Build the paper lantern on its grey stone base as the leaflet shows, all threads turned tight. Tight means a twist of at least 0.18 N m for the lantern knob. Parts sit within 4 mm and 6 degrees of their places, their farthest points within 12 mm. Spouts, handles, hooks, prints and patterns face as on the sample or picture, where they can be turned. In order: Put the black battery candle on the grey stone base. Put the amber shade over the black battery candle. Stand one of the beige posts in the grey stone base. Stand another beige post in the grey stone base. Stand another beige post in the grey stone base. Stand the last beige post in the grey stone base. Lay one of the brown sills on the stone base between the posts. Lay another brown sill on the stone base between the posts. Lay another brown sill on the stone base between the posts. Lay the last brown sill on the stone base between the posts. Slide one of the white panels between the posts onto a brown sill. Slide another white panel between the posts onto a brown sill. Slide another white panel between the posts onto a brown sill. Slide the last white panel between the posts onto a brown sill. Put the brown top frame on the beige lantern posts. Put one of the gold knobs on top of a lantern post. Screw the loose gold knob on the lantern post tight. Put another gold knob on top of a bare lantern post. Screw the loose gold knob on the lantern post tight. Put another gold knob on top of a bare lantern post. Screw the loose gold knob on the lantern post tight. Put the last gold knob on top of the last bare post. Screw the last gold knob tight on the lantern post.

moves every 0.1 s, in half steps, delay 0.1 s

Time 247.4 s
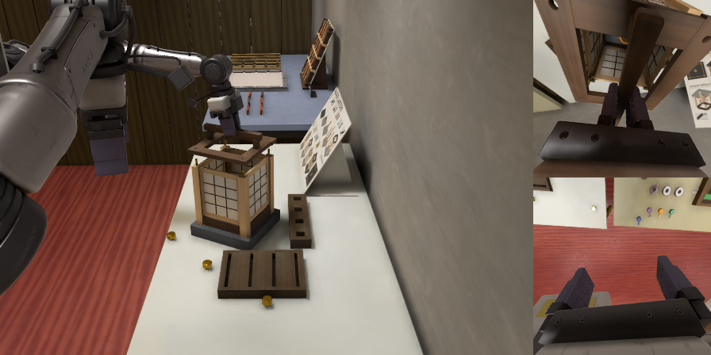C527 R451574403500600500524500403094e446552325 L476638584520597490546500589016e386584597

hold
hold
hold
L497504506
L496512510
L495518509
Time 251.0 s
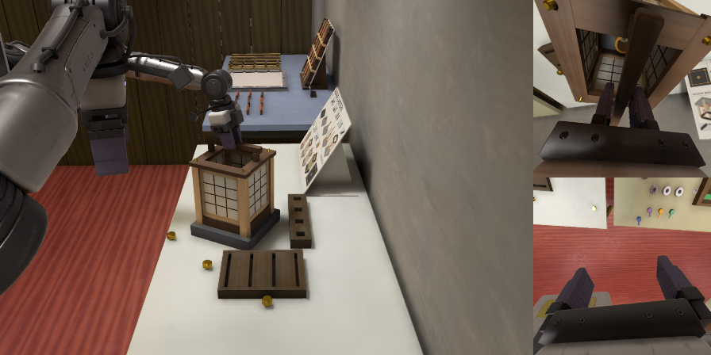C527 R451574403500600500524500403094e446552325 L476649585520597490547499588030e387587597

L500496500
L500480500
L499460499500498500500
L493442499500496500500
L483434495500492503500
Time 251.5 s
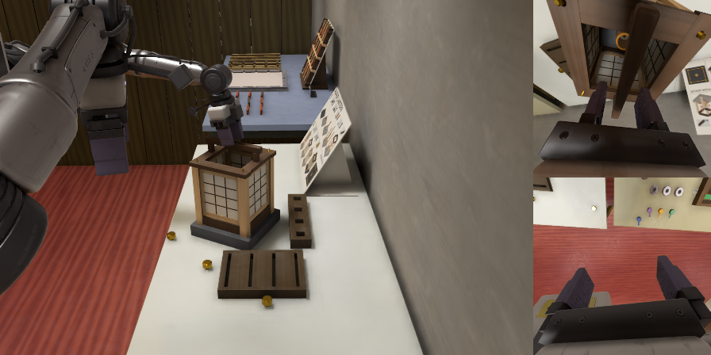C527 R451574403500600500524500403094e446552325 L475644585520597490546499589043e386586597

L464450489500484506500
L445478483503476508500
L419512476503466511500
L401538470502460513500
L392560468502456513500
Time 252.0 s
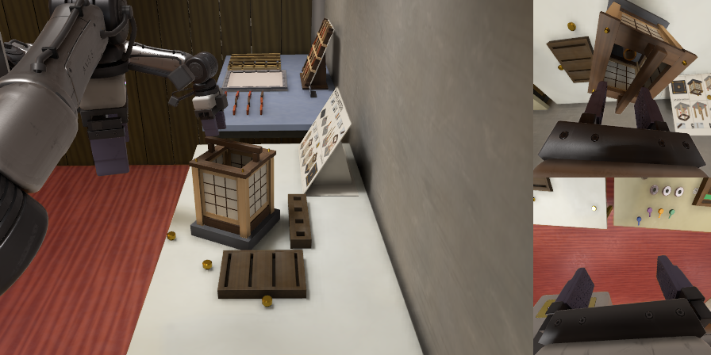C527 R451574403500600500524500403094e446552325 L462637581516599496527500596043e377581599

L393576466502456515500
L402588469501458514500
L411596471499460513500
L419606473499464510500
L431612476498470509500
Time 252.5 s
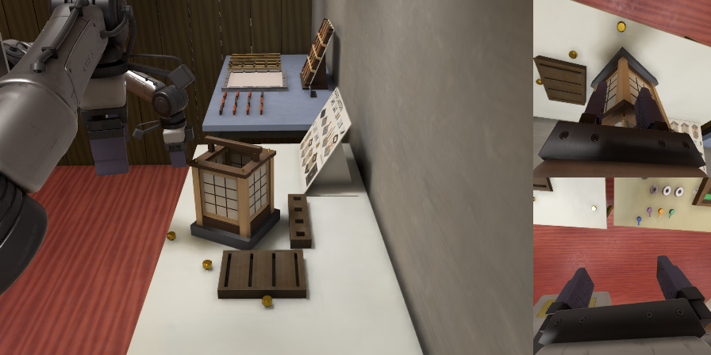C527 R451574403500600500524500403094e446552325 L436659573504600501489500599043e364580600

L451622483499480507500
L470626492499486504500e534546492
L486626495e545552489
L496616499
L499600499
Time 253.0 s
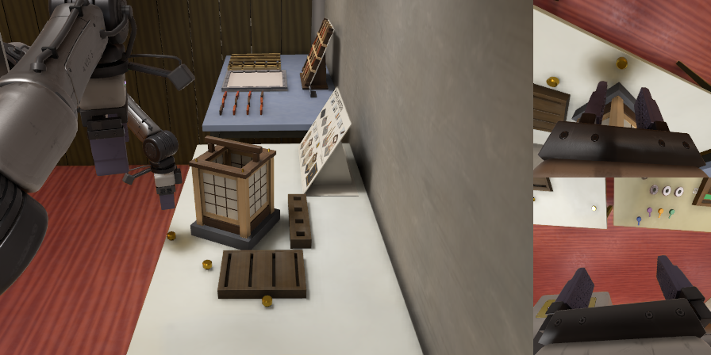C527 R451574403500600500524500403094e446552325 L426691570500600500476500597043e370590599

L499580499
L500554500
L501534501
hold
hold
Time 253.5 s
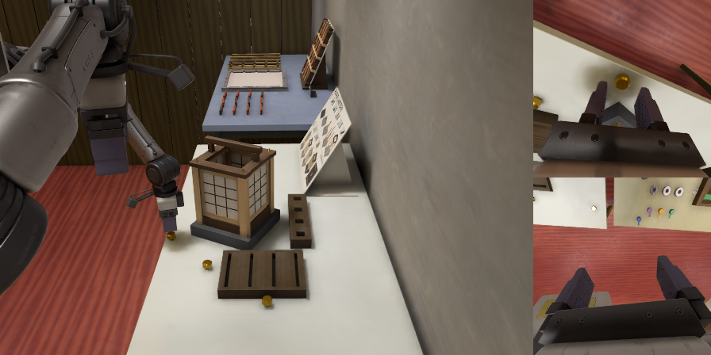C527 R451574403500600500524500403094e446552325 L426707569500600500476500597043e376601595

L500500500
hold
L500502500
L500512500
L501526501
L503536500
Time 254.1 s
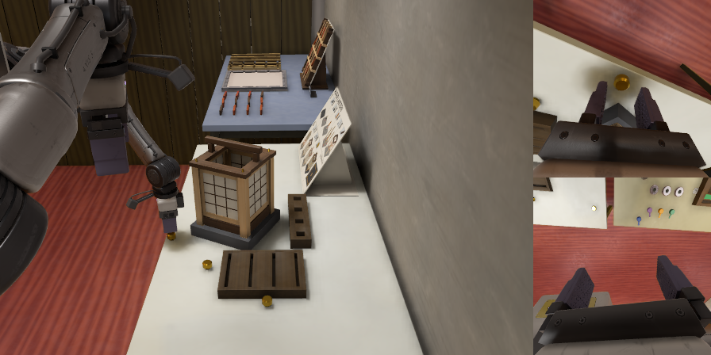C527 R451574403500600500524500403094e446552325 L426708570500600500476500597043e377602595

L501540501499500501500
L500532500
L500520500
L500510500
hold
